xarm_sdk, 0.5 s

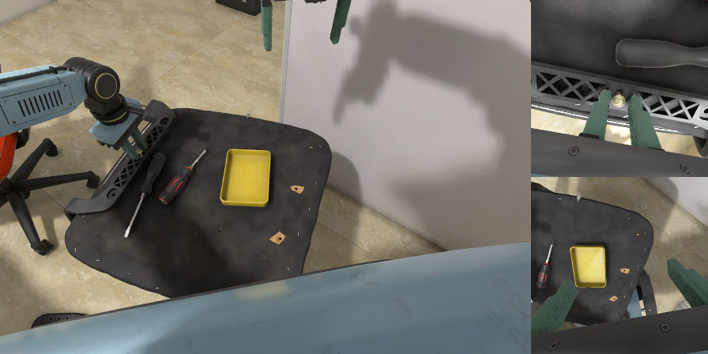R 521 -156 843, 0 0 -100, 0 -100 0, 110. L 551 229 579, 1 1 -100, -86 50 -1, 23. Camera 89 -12 1110, 52 -9 -85, -18 -98 0
right.set_servo_cartesian([520.7, -155.8, 843.1, -180.0, 0.0, 0.0])
right.set_gripper_position(850)
left.set_servo_cartesian([550.7, 228.6, 579.5, -179.5, 0.6, -120.2])
left.set_gripper_position(179)

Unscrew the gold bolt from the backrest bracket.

right.set_servo_cartesian([520.7, -155.7, 843.2, -180.0, 0.0, 0.0])
left.set_servo_cartesian([551.5, 229.3, 579.1, -180.2, 0.3, -182.9])
